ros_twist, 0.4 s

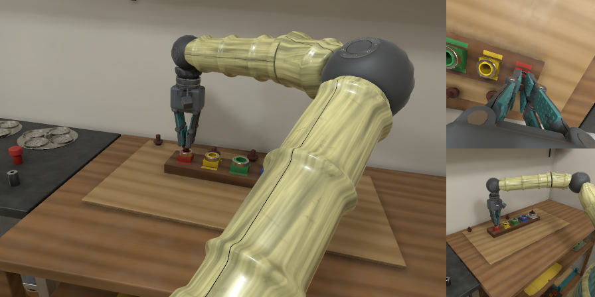R 811 -93 104, 0 0 -100, 4 100 0, 10. Base. Camera 15 -314 461, 90 13 -42, 18 -98 7

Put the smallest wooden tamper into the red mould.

twist: {linear: {x: -0.001, y: -0.001, z: -0.023}, angular: {x: 0.00, y: 0.00, z: 0.00}}
gripper: {position: 0.007}
cmd_vel: {linear: {x: 0.000, y: 0.000}, angular: {z: 0.000}}
